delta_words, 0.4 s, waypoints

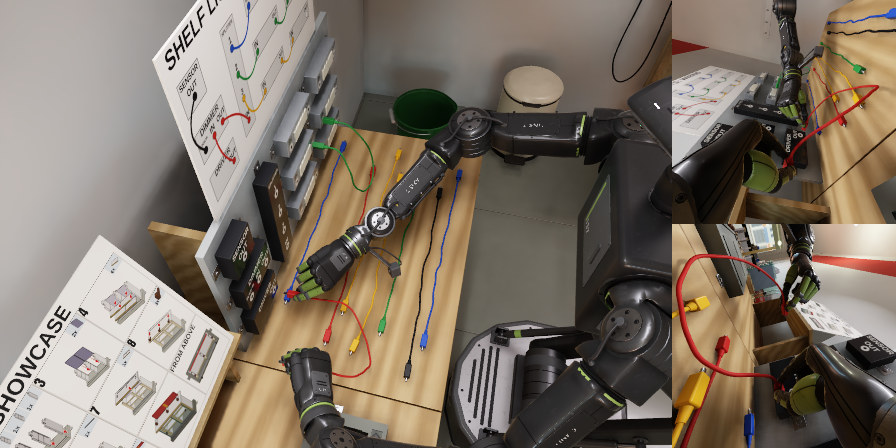R -126 992 559, -77 62 -13, -27 -50 -82, 0, tips 13 37 124, 17 59 126, 7 45 63, -10 43 56, -22 42 51. L -123 935 376, -57 68 45, -24 39 -89, 1, tips 16 -36 124, 16 -58 125, 7 -45 62, -10 -43 56, -22 -42 51. Base. Camera 1066, -4 80 60, 100 5 0

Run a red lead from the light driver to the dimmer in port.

R left 17 up 1 away 6 cw 1 tipright 1t504516495i501484495m500500500r499500500l500500500 L right 0 close 1t501485495i502515494m500500500r500500500l500500500 B500500500
